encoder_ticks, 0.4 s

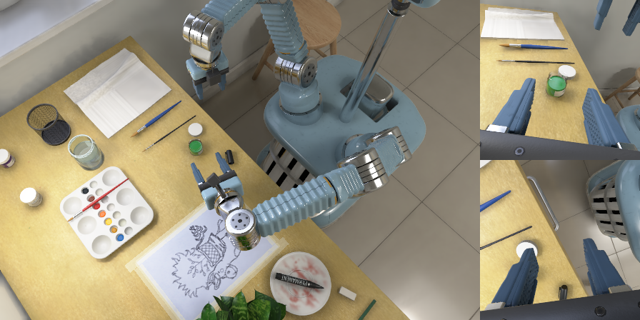R joints -9 5 13 79 -20 103 -56, 413 -218 119, 0 0 -100, -97 26 0, 54. L joints -14 41 1 58 50 88 87, 556 -60 94, -26 -90 -34, -96 28 0, 57. Torso joints 223. Camera 765 296 1024, -27 -30 -91, -75 66 0
1943,2103,2195,2947,1818,3224,1409,54,1883,2514,2056,2706,2621,3048,3042,57,223

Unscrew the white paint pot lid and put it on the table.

done
